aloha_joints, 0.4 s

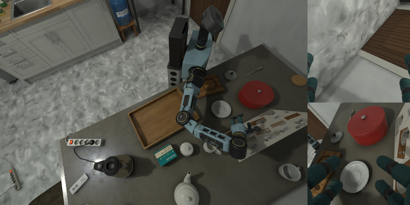R joints 142 97 -110 80 141 -108 55, 366 -444 1002, 23 82 -53, 76 -49 -42, 45, tips 19 -30 132, 19 30 131, -19 30 131, -19 -30 131. L joints 34 74 -124 101 12 -74 16, 80 567 466, -8 77 -63, -24 60 76, 112, tips 19 66 131, 19 -66 131, -19 -66 131, -19 66 131. Torso joints 495. Base. Camera 70 -780 1781, -24 36 -90, 94 32 -13
[0.587, 1.298, -2.166, 1.764, 0.213, -1.299, 0.279, 1.00, 0.019, 0.066, 0.131, 0.019, -0.066, 0.131, -0.019, -0.066, 0.131, -0.019, 0.066, 0.131, 2.483, 1.696, -1.919, 1.403, 2.455, -1.887, 0.956, 0.40, 0.019, -0.030, 0.132, 0.019, 0.030, 0.131, -0.019, 0.030, 0.131, -0.019, -0.030, 0.131, 0.495, 0.000, 0.000, 0.000]

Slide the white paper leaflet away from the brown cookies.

[0.587, 1.297, -2.166, 1.762, 0.214, -1.299, 0.279, 1.00, 0.019, 0.066, 0.131, 0.019, -0.066, 0.131, -0.019, -0.066, 0.131, -0.019, 0.066, 0.131, 2.557, 1.806, -2.010, 1.022, 2.506, -1.878, 0.786, 0.40, 0.019, -0.031, 0.132, 0.019, 0.030, 0.131, -0.019, 0.030, 0.131, -0.019, -0.030, 0.131, 0.495, 0.000, 0.000, 0.000]
